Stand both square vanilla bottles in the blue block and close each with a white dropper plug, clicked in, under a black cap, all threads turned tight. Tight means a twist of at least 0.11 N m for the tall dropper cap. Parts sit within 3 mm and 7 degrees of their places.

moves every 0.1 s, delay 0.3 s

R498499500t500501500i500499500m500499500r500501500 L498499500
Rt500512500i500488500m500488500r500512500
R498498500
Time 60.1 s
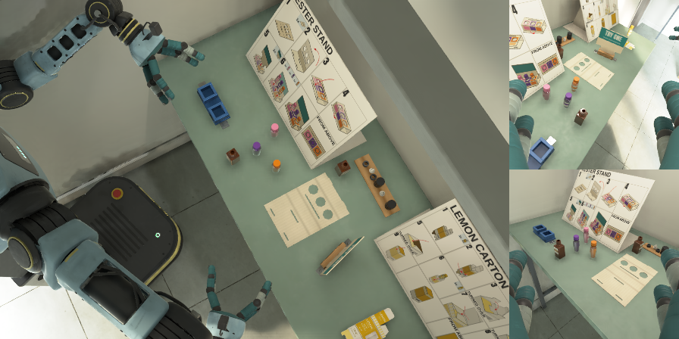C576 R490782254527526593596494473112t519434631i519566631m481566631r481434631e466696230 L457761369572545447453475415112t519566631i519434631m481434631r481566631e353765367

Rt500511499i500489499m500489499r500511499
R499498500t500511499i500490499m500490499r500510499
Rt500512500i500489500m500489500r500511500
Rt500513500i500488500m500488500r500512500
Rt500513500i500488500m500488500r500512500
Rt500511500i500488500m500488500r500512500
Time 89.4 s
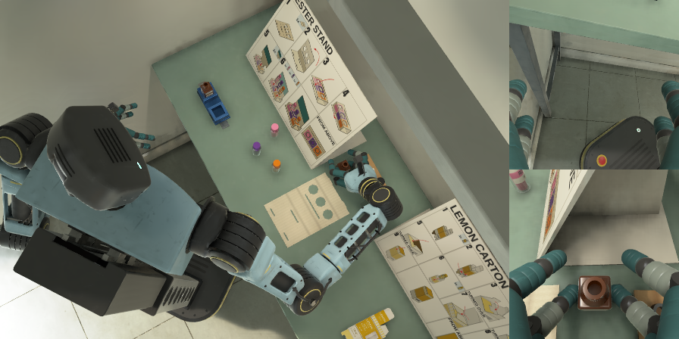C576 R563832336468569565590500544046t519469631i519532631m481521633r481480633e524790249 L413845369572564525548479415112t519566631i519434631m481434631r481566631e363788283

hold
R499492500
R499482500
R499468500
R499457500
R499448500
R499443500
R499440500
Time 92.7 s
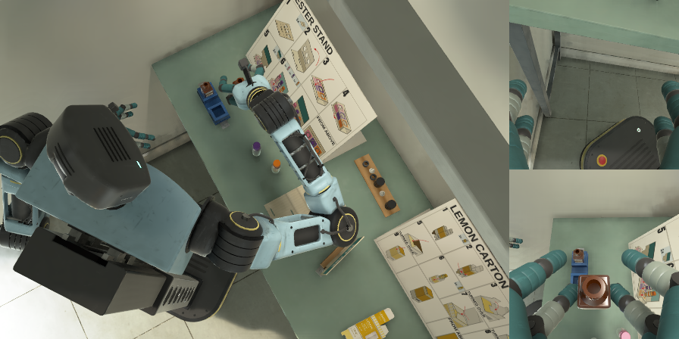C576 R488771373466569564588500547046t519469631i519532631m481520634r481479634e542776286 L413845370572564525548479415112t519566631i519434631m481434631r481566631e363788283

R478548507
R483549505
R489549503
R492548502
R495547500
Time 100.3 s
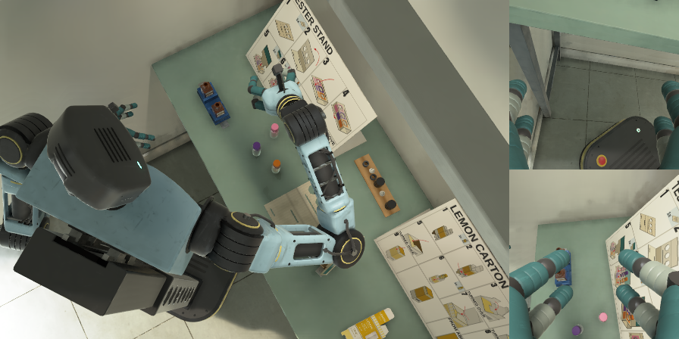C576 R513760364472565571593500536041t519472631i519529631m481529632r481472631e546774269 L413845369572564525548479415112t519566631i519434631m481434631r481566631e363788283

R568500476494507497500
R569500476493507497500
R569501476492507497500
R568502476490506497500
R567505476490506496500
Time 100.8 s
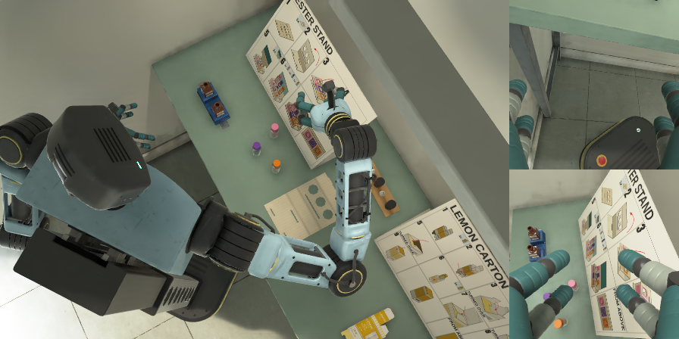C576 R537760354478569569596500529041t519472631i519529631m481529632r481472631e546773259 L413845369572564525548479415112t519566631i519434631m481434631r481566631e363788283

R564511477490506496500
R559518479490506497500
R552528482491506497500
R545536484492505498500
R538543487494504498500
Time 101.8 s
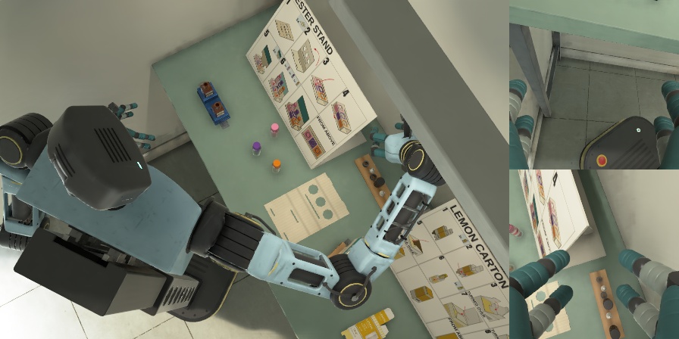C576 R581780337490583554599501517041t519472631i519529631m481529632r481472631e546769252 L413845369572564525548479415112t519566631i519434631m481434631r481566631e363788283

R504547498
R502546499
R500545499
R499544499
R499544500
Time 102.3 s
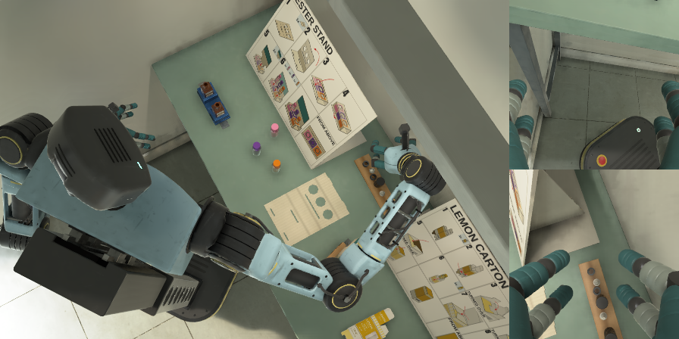C576 R585800336491585553599501515041t519472631i519529631m481529632r481472631e542775251 L413845369572564525548479415112t519566631i519434631m481434631r481566631e363788283

R499543500
R499542500
R499538499
R499531499
R498523499
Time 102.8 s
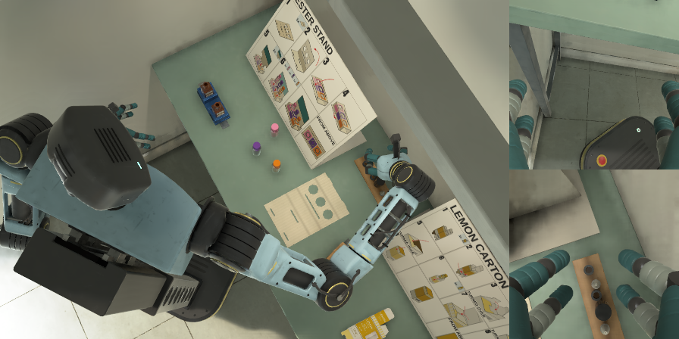C576 R585816336491585552599501515041t519472631i519529631m481529632r481472631e538779251 L413845369572564525548479415112t519566631i519434631m481434631r481566631e363788283

R498513500
hold
R499501500
hold
hold
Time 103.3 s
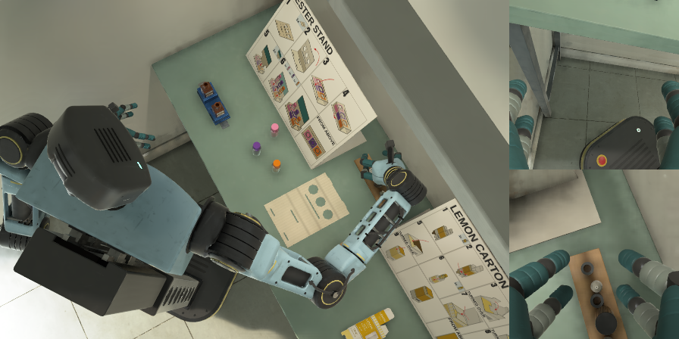C576 R585827336492585552599500515041t519472631i519529631m481529632r481472631e536782253 L413845369572564525548479415112t519566631i519434631m481434631r481566631e363788283

R499502500t500506500i500495500m500494500r500505500
R500504500
R500506501t500506500i500494500m500494500r500505500
R500506501t500501500i500498500m500498500r500501500
R500506501t500508498i500489497m500488497r500511497
R500506500500501499500t500502500i500497500m500498500r500503500
R500507500t500506498i500491497m500490497r500509498
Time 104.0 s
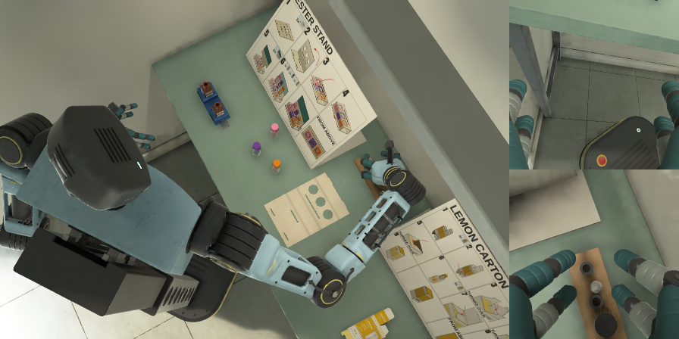C576 R585829336492585552599500515031t519477631i519524631m481524632r481476631e536782253 L413845369572564525548479415112t519566631i519434631m481434631r481566631e363788283

R499507500t500498501i500502501m500503501r500498501
R499509500
R499510500m500505501
R499512500
R499513500t500499500
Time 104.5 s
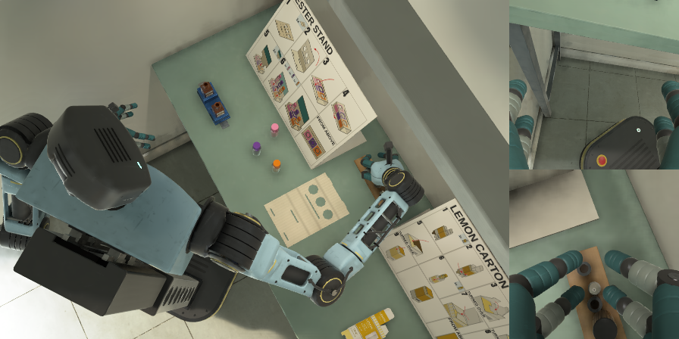C576 R586832336493585552599500514019t519482631i519517630m481517630r481483630e535783254 L413845369572564525548479415112t519566631i519434631m481434631r481566631e363788283

R499513500
R499510500
R499506500
hold
hold
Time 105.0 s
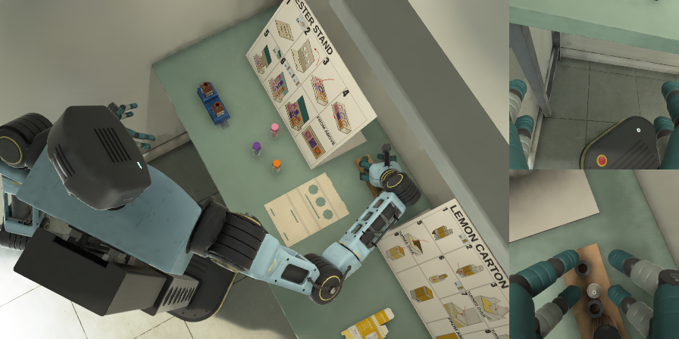C576 R586837336493585552599500514024t519480631i519520631m481521631r481480631e534784255 L413845369572564525548479415112t519566631i519434631m481434631r481566631e363788283

hold
Rm500492500r500508500
Rm500486497r500513497
Rm500486497r500514497
Rm500487496r500513496
Rm500486495r500514495
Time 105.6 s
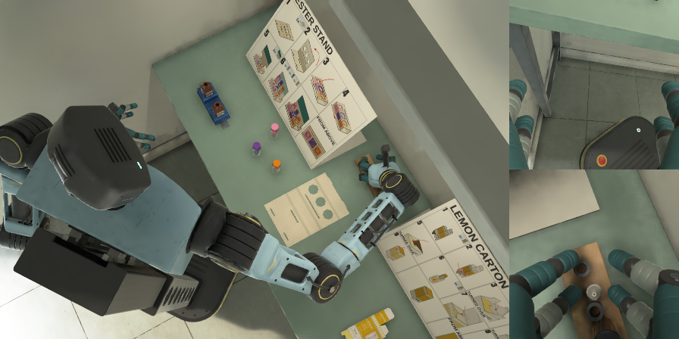C576 R586838336493585552599500514024t519479631i519520631m481517631r481483631e534785255 L413845369572564525548479415112t519566631i519434631m481434631r481566631e363788283

Rm500485494r500514494
hold
hold
hold
R499491500
R499481499
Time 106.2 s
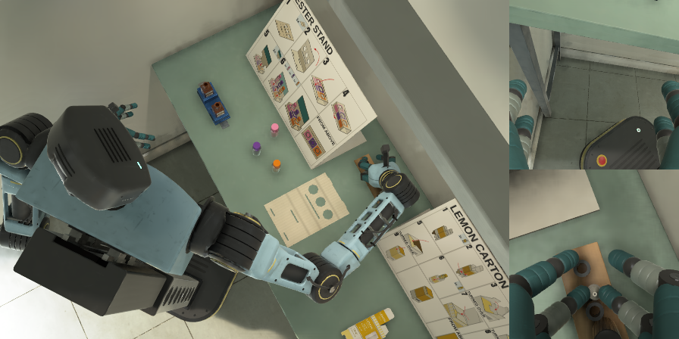C576 R586838336493585552599500514024t519479631i519520631m481512630r481489630e534785255 L413845369572564525548479415112t519566631i519434631m481434631r481566631e363788283

R499467499
R499456499
R499447500
R499442500
R499439500
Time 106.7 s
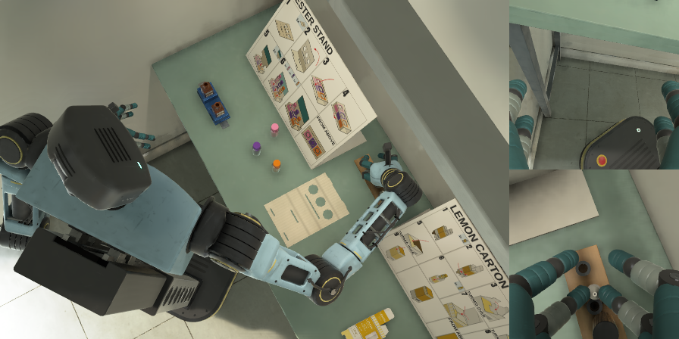C576 R586830336493585552599499514024t519479631i519520631m481512630r481489630e535783253 L413845369572564525548479415112t519566631i519434631m481434631r481566631e363788283

R499438500
R498438500e516480498
R498438500
R497438500
R497438500
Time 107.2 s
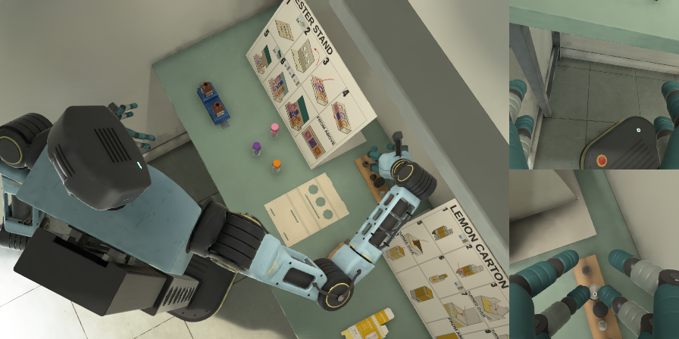C576 R586809336493585553599499514025t519479631i519520631m481512630r481489630e539778251 L413845369572564525548479415112t519566631i519434631m481434631r481566631e363788283

R494438501501499501500
R491437503502499501500
R485437505503499501500
R479438508504500501500
R471442511505500501500
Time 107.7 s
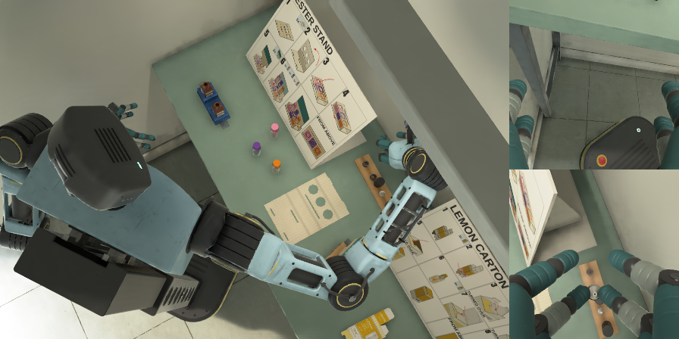C576 R584781336493584553599500514025t519479631i519520631m481512630r481489630e547768253 L413845369572564525548479415112t519566631i519434631m481434631r481566631e363788283

R463447514507500501500
R453457518509500502500
R444467522510500502500
R437480525511499503500
R433489527512499503500
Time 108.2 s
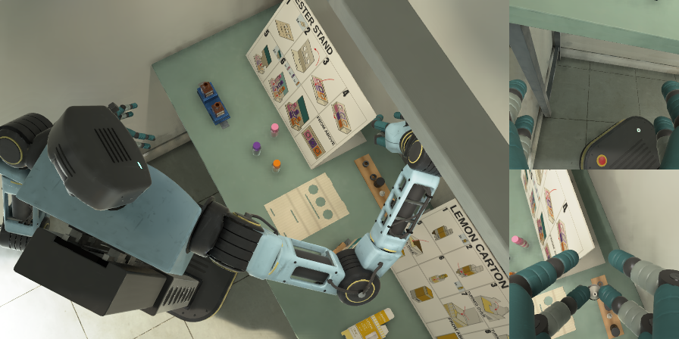C576 R575760341492581558599499514025t519479631i519520631m481512630r481489630e550762255 L413845369572564525548479415112t519566631i519434631m481434631r481566631e363788283

R431495529511499503500
R430498529509499502500
R429499530507499502500
R429499530
R429499530
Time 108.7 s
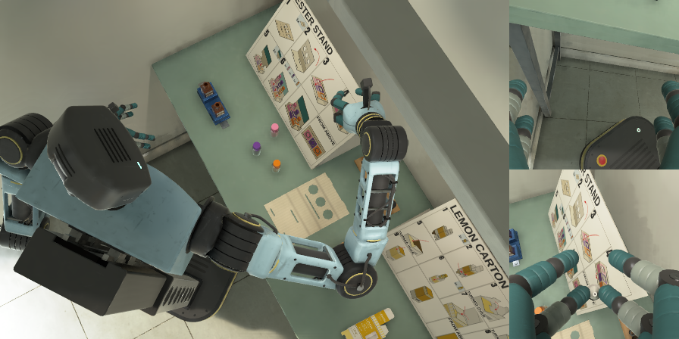C576 R551753352491572569599499514025t519479631i519520631m481512630r481489630e550765258 L413845369572564525548479415112t519566631i519434631m481434631r481566631e363788283

R429499530501499501500
R430500531499499500500
R430500532497499500500
R429499532495499499500
R429499532494499499500
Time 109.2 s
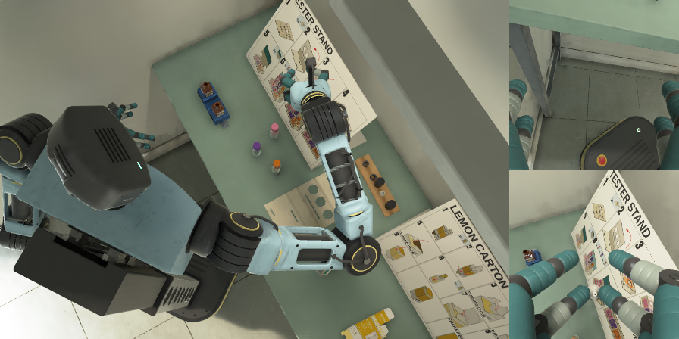C576 R523753366490569571599500514025t519479631i519520631m481512630r481489630e552764270 L413845369572564525548479415112t519566631i519434631m481434631r481566631e363788283

R430501531493499498500
R431504530492499498500
R434510529492499498500
R437517527493500498500
R443526524494500499500
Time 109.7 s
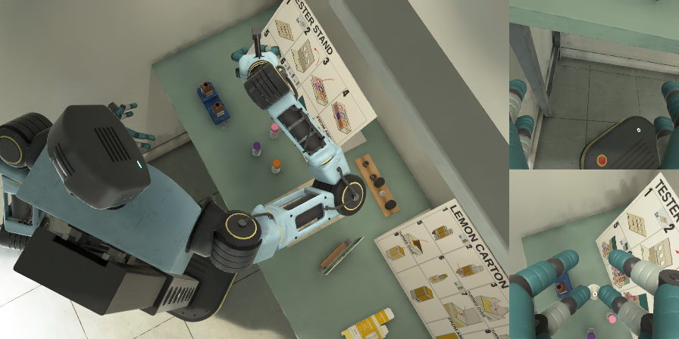C576 R494754381490576564599500515025t519479631i519520631m481512630r481489630e542761306 L413845370572564525548479415112t519566631i519434631m481434631r481566631e363788283

R450533521494500499500
R458539518495499499500
R465544515496499499500
R472548511497499500500e485515502
R479550508
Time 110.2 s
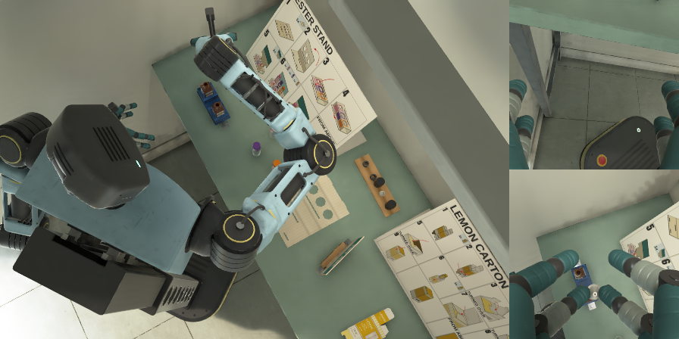C576 R473764392492583556599500515025t519479631i519520631m481512630r481489630e527761322 L413845370572564525548479415112t519566631i519434631m481434631r481566631e363788283

R485550505
R489550503499500500500
R493549502
R495549501
R497548499
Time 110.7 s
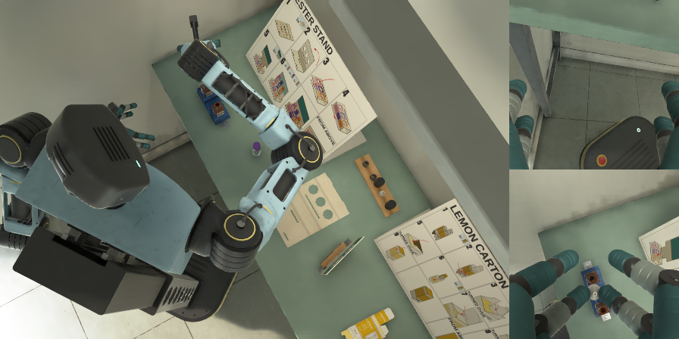C576 R464784396492584553599500515025t519479631i519520631m481512630r481489630e523768322 L413845370572564525548479415112t519566631i519434631m481434631r481566631e363788283

R499546499e501516487
R500544498e502514488
R500541498
R500535498
R500526499
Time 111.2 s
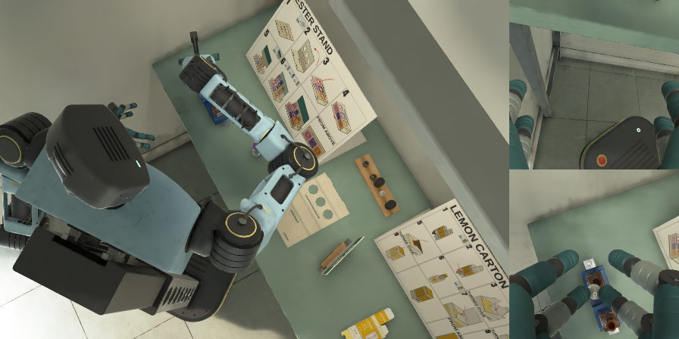C576 R463801397492585552599500515025t519479631i519520631m481512630r481489630e521774318 L413845370572564525548479415112t519566631i519434631m481434631r481566631e363788283

R500516499
hold
hold
hold
hold
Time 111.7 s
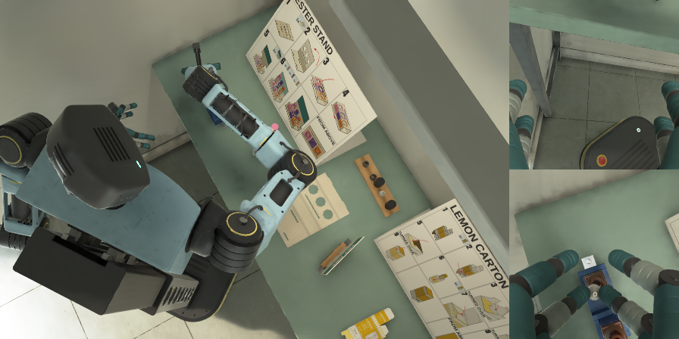C576 R463813397492585552599500515025t519479631i519520631m481512630r481489630e521778315 L413845370572564525548479415112t519566631i519434631m481434631r481566631e363788283

hold
hold
R501499498
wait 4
R500501499
R500502500501500499500
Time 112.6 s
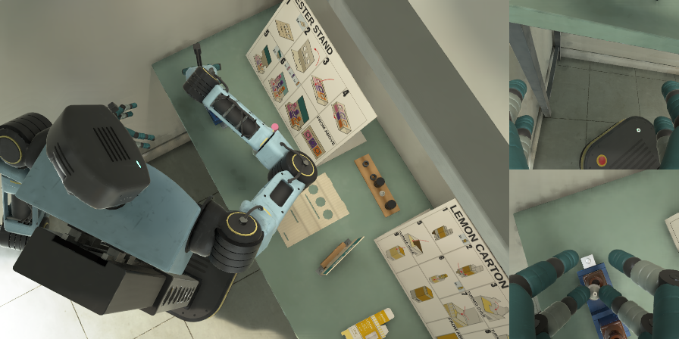C576 R463813396492585553599500515025t519479631i519520631m481512630r481489630e521778314 L413845370572564525548479415112t519566631i519434631m481434631r481566631e363788283

R500504501501500497500
R500505502501500497500
R500505502501500496500
R500505502501500497500
R500505501501500497500
R500506500
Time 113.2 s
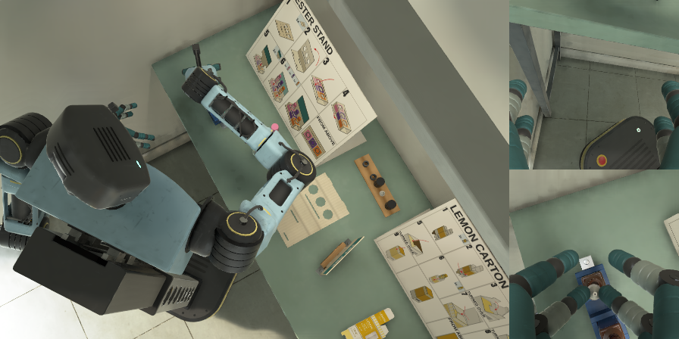C576 R463815397495585553599497515025t519479631i519520631m481512630r481489630e520778315 L413845370572564525548479415112t519566631i519434631m481434631r481566631e363788283

R500506499
R500507499
R500506499
R500506499
R500506499
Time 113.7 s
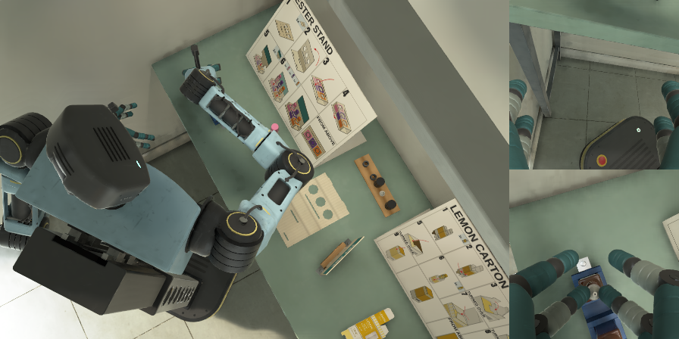C576 R463818398497584554599494515025t519479631i519520631m481512630r481489630e519779315 L413845370572564525548479415112t519566631i519434631m481434631r481566631e363788283

R500506499
R500505499
R500503499
hold
hold
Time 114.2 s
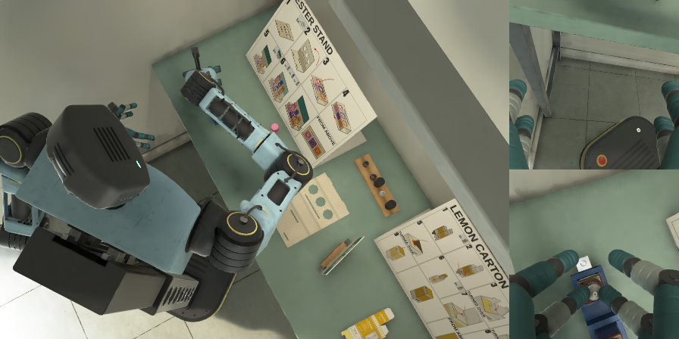C576 R463820398497584554599494515025t519479631i519520631m481512630r481489630e519780314 L413845370572564525548479415112t519566631i519434631m481434631r481566631e363788283

R500502499
R500504499
R500506499
R500508499
R500510499
R500511499
R501513499
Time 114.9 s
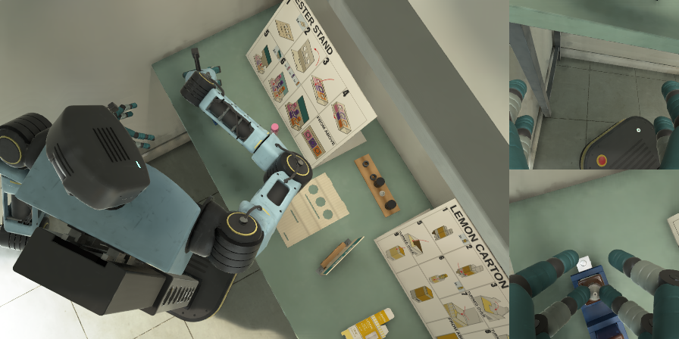C576 R463821398497584554599494515025t519479631i519520631m481512631r481489630e519780314 L413845369572564525548479415112t519566631i519434631m481434631r481566631e363788283

R501514500
R501516500
R501517499e500502498
R502519499
R502500500
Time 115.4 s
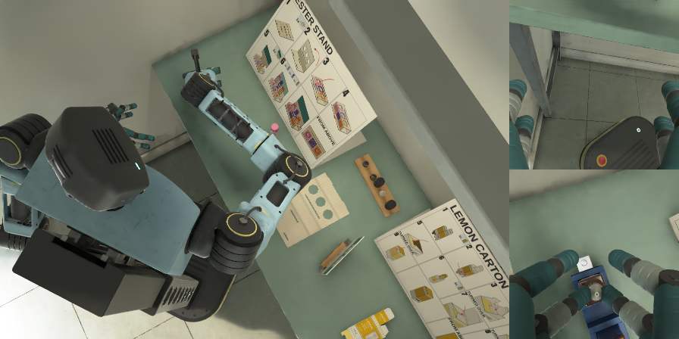C576 R463822398497584554599494515025t519479631i519520631m481513630r481491629e518781314 L413845369572564525548479415112t519566631i519434631m481434631r481566631e363788283

hold
hold
hold
hold
Rr500513495
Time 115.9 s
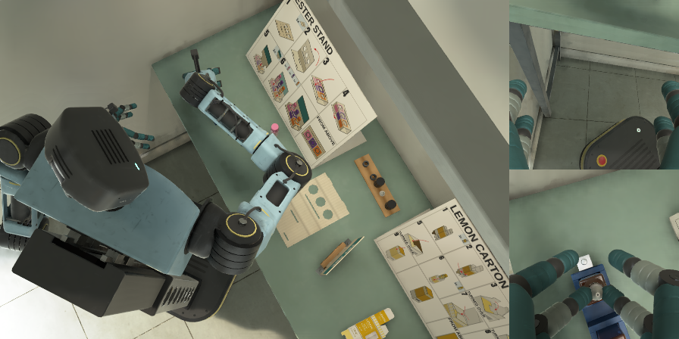C576 R463822398497584553599494515025t519479631i519520631m481513630r481491629e519780314 L413845369572564525548479415112t519566631i519434631m481434631r481566631e363788283

Rm500492497r500507497
R501501499m500500499r500500499
R501500499t500498500i500502500m500502500r500498500
R501499499t500495500i500505500m500504500r500496500
Rt500494500i500506500m500511500r500488501
Rt500497500i500504500m500511500r500485501
R500494499m500508500r500488501
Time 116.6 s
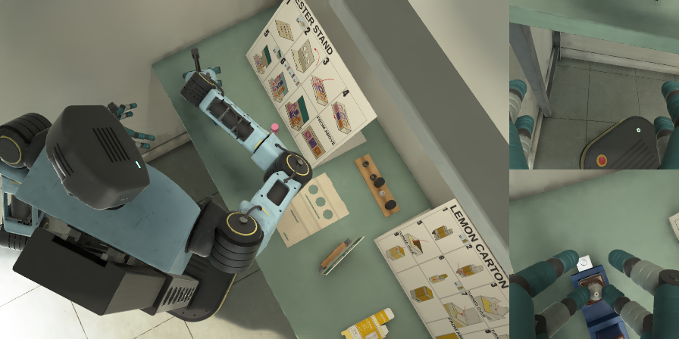C576 R463822398497584554599494515027t519478631i519521631m481515631r481488629e519780314 L413845370572564525548479415112t519566631i519434631m481434631r481566631e363788283

R500486499r500495501
R505478497501496498500
R513472494503489495500 L500500499
R527473489507480490500
R540481485510470485500
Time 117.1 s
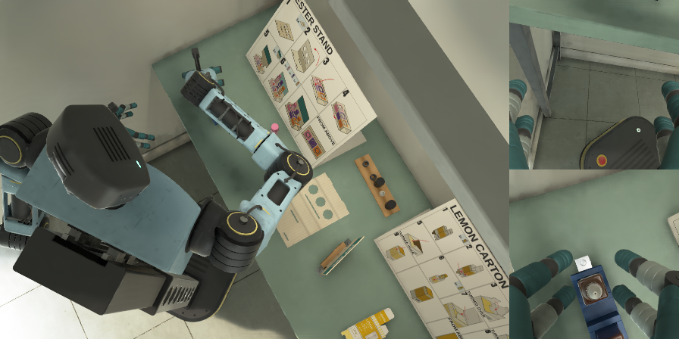C576 R463819398497584554599494515035t519474631i519526631m481525631r481474631e520779315 L413845370572564525548479415112t519566631i519434631m481434631r481566631e363788283

R551491482513463480500
R556499481514459477500
R557503480516458475500e554470450
R557504480516458474500
R556504478516459473500
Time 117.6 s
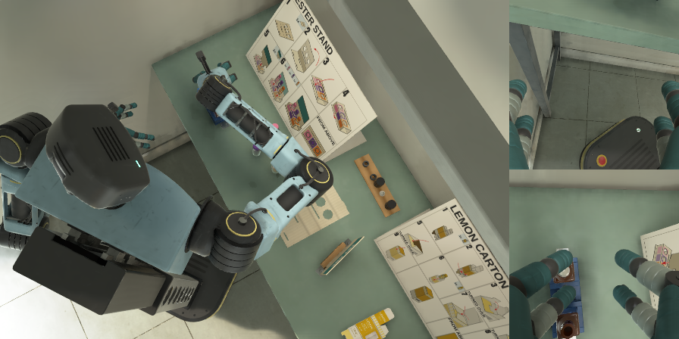C576 R474811394493580560588477541035t519474631i519526631m481526631r481475631e532774308 L413845370572564525548479415112t519566631i519434631m481434631r481566631e363788283

R556502475516461471500
R554499471516462469500
R554497467516464467500
R552494464515465466500
R551492461515466464500
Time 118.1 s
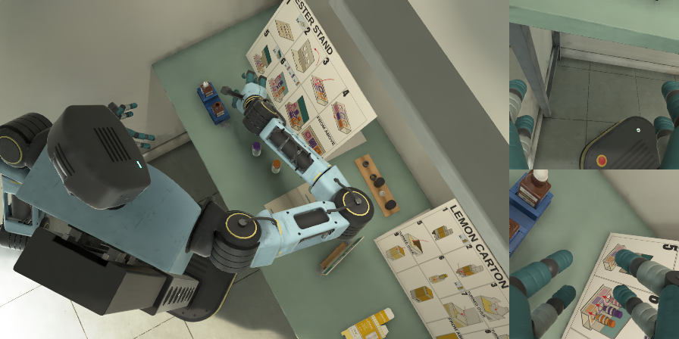C576 R499812384483569570532436570035t519474631i519526631m481526631r481475631e553759282 L413845369572564525548479415112t519566631i519434631m481434631r481566631e363788283

R549490458514468462500
R548488454512469461500
R546487451511470459500
R545486449509471458500
R544486447508472457500
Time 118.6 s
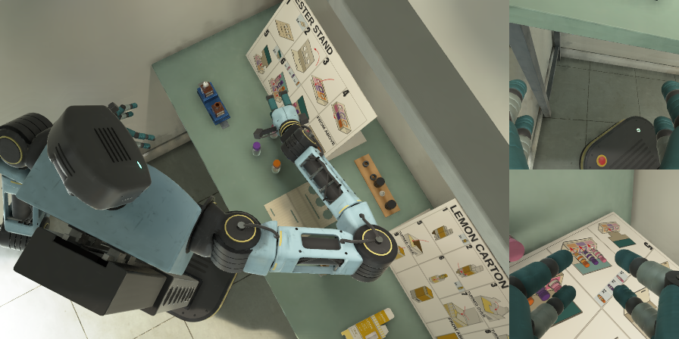C576 R517810370482564574470424558035t519474631i519526631m481526631r481475631e556748264 L413845369572564525548479415112t519566631i519434631m481434631r481566631e363788283

R543486445506473457500e474473440
R544488445502473456500e471471446
R546491446498474455500
R549496448493476456500
R552501452487478457500
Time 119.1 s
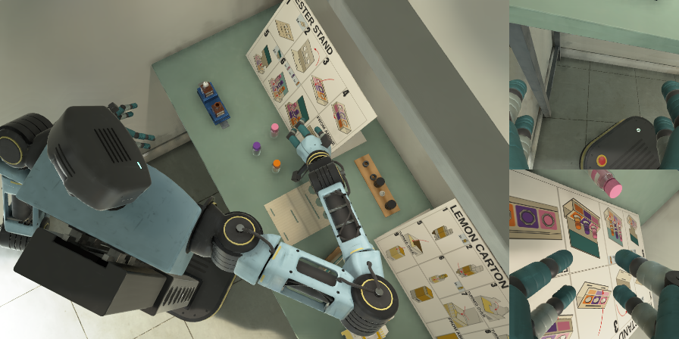C576 R535805349489564576415455527035t519474631i519526631m481526631r481475631e550736239 L413845369572564525548479415112t519566631i519434631m481434631r481566631e363788283

R556509460479483462500
R559517471471489469500
R562526485464497479500
R562533500461506491500
R559538511462513502500
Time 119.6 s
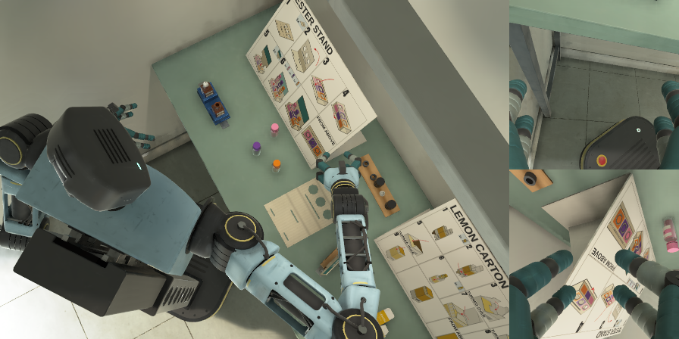C576 R557804326510576564402517494035t519474631i519526631m481526631r481475631e540724227 L413845369572564525548479415112t519566631i519434631m481434631r481566631e363788283

R554539517465517511500
R546539518470518516500
R537536516477516518500e514541571
R524531511485512515500e507531558
R513524507
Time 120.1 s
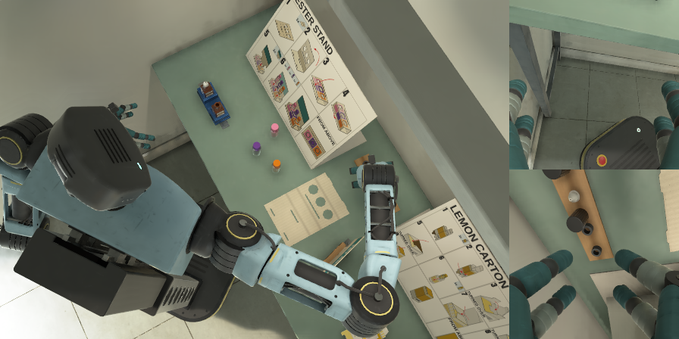C576 R581817325517596523402519491035t519474631i519526631m481526631r481475631e552736244 L413845369572564525548479415112t519566631i519434631m481434631r481566631e363788283

R504517503496503503500
hold
R498504500
hold
hold
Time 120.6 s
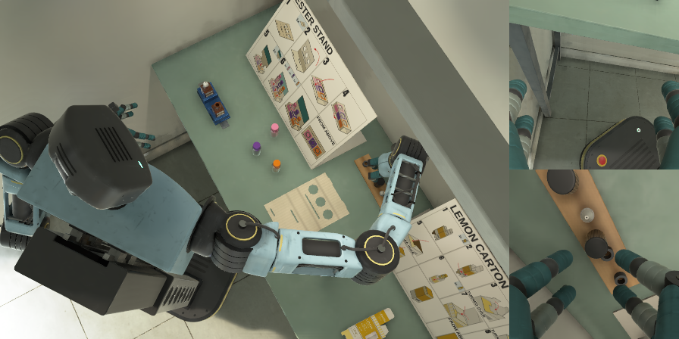C576 R591830328499600501400499504035t519474631i519526631m481526631r481475631e556748265 L413845369572564525548479415112t519566631i519434631m481434631r481566631e363788283

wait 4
R498499500
hold
hold
R498500500500498500500
R498501501500496500500
R497503501500494500500
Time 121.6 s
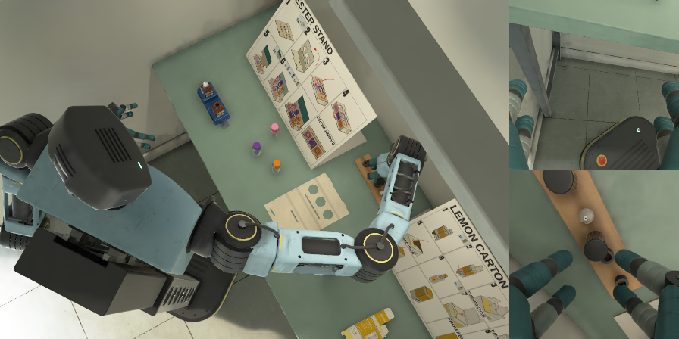C576 R591831328500600501400500504035t519474631i519526631m481526631r481475631e556749265 L413845369572564525548479415112t519566631i519434631m481434631r481566631e363788283

R497505501500492500500
R497507501500491500500
R497509501500490500500
R497512501500491499500
R497514501500493499500
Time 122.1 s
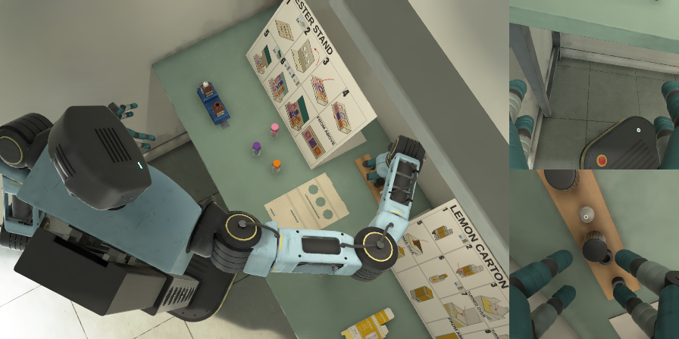C576 R590833329500600500400500496035t519474631i519526631m481526631r481475631e556749266 L413845369572564525548479415112t519566631i519434631m481434631r481566631e363788283

R498513500
R498510500500498500500
R499506500
hold
hold
